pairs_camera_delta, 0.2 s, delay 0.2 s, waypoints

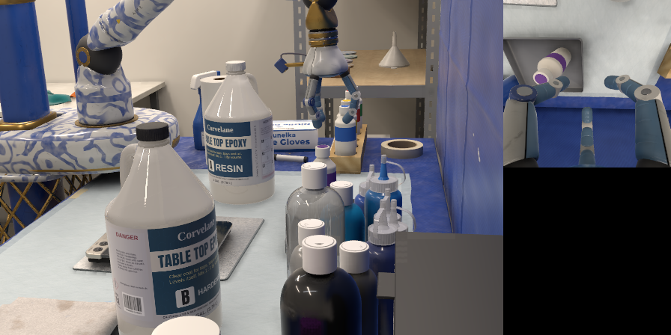R 159 -103 1346, 9 96 25, 67 -25 70, 57, tips 0 -37 147, 32 18 147, -31 18 146. Base. Camera 503, -5 -95 -29

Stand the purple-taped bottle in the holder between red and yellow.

position x=-19 y=+28 z=-69 rotation rx=-0.4 ry=+0.3 rz=-0.5 grip=-1 thumb thumb_x=+0 thumb_y=+0 thumb_z=+0 index index_x=+0 index_y=+0 index_z=+0 middle middle_x=+0 middle_y=+0 middle_z=+0 | base forward=+0 left=+0 turn_left=+0.0
